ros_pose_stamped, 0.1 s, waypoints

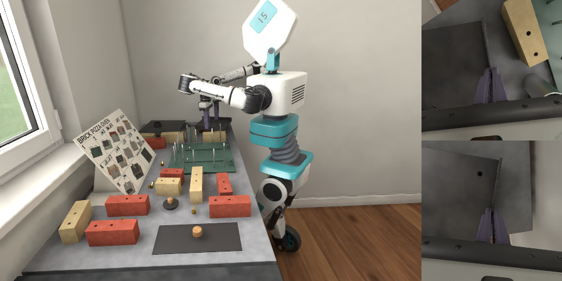R 545 -153 61, 0 0 -100, 35 -94 0, 5. L 470 46 62, -1 0 -100, -35 94 0, 5. Base. Camera -415 1098 521, 59 -72 -37, -78 -62 -3
right_pose: {position: {x: 0.5447, y: -0.1532, z: 0.0606}, orientation: {x: -0.984, y: -0.177, z: 0.000, w: 0.000}}
right_gripper: {position: 0.0048}
left_pose: {position: {x: 0.4701, y: 0.0463, z: 0.0618}, orientation: {x: 0.177, y: -0.984, z: 0.000, w: 0.003}}
left_gripper: {position: 0.0048}
base: {forward: 0.0000, left: 0.0000, turn_left: 0.000}

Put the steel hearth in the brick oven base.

right_pose: {position: {x: 0.5078, y: -0.1363, z: 0.1194}, orientation: {x: -0.989, y: -0.148, z: -0.002, w: 0.000}}
right_gripper: {position: 0.0005}
left_pose: {position: {x: 0.4453, y: 0.0669, z: 0.1202}, orientation: {x: 0.184, y: -0.983, z: 0.000, w: -0.002}}
left_gripper: {position: 0.0000}
base: {forward: -0.0001, left: 0.0001, turn_left: 0.000}
